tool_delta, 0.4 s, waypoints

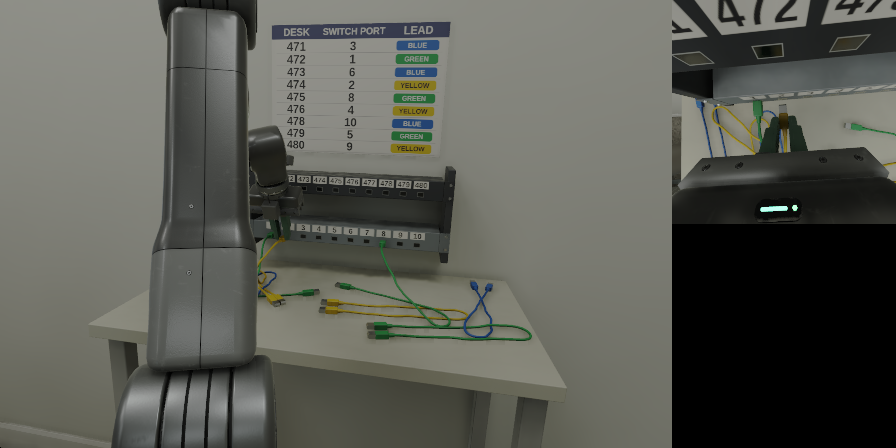R -117 232 917, 9 88 46, 98 0 -19, 12. Base. Camera 1144, 1 22 98, 100 -3 0

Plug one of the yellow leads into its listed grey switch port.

R504500502500501500488 B500500500
